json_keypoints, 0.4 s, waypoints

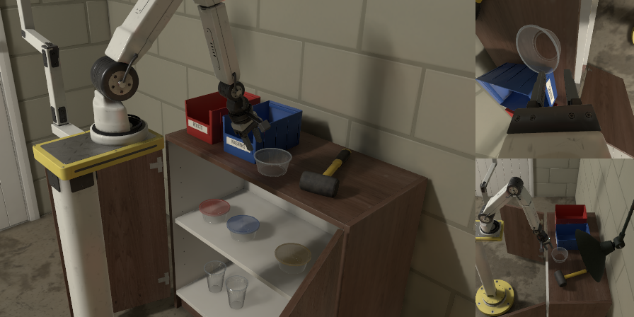R 494 -75 913, 40 -8 -91, -92 -4 -40, 29. Camera -426 -988 1477, 62 66 -43, 73 -68 1
{"arm": {"points": [445.3, -66.1, 1022.9, 516.0, -74.6, 923.2, 471.3, -76.4, 903.6]}}

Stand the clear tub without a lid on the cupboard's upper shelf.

{"arm": {"points": [444.3, -67.0, 1016.9, 514.2, -76.4, 916.7, 469.3, -76.6, 897.4]}}
